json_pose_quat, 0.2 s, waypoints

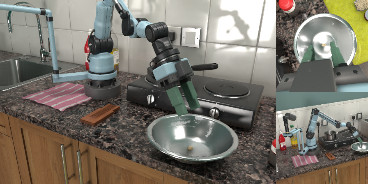R 497 108 124, 50 21 -84, 38 -92 0, 44. Camera 1002 -226 393, -87 34 -36, 36 93 0
{"arm": {"position": [0.497, 0.108, 0.124], "rotation": [0.056, -0.941, -0.187, -0.276], "gripper": 0.044}}

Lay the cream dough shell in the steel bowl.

{"arm": {"position": [0.489, 0.105, 0.142], "rotation": [0.056, -0.941, -0.188, -0.277]}}
